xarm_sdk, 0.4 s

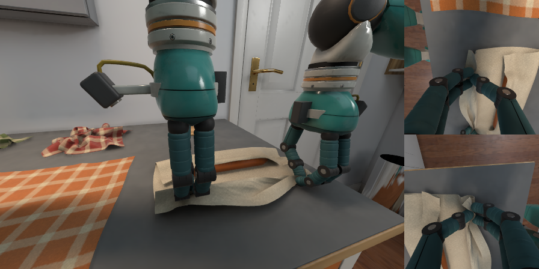R 365 -242 194, -2 -1 -100, -100 -6 2, 0, tips 0 -5 141, 12 7 144, -12 7 144. L 342 -34 230, 1 0 -100, 100 6 1, 0, tips 0 5 146, 12 -5 148, -12 -5 148. Base. Head -12 20. Camera 190 -19 352, 92 -20 -34, -21 -98 0
right.set_servo_cartesian([364.8, -242.1, 194.2, 178.9, -0.3, -86.6])
right.set_gripper_position(0)
right.move_thumb(0.0, -5.2, 141.2)
right.move_index(11.5, 6.9, 143.8)
right.move_middle(-11.5, 7.2, 143.6)
left.set_servo_cartesian([342.0, -34.3, 230.1, 179.5, 0.1, 93.3])
left.set_gripper_position(0)
left.move_thumb(0.0, 5.4, 146.0)
left.move_index(11.5, -4.6, 147.7)
left.move_middle(-11.5, -4.7, 147.6)
base.move(0.0, 0.0, 0.0)
head.move(-12.1, 20.1)

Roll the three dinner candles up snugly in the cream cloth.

right.set_servo_cartesian([367.8, -241.6, 194.4, 178.9, -0.3, -86.6])
right.move_thumb(0.0, 1.8, 138.2)
right.move_index(11.5, 1.0, 141.6)
right.move_middle(-11.5, 0.1, 141.7)
left.set_servo_cartesian([342.1, -34.3, 230.0, 179.5, 0.1, 93.3])
left.move_thumb(0.0, -12.6, 136.3)
left.move_index(11.5, 10.6, 140.6)
left.move_middle(-11.5, 10.8, 139.9)
head.move(-12.0, 20.1)
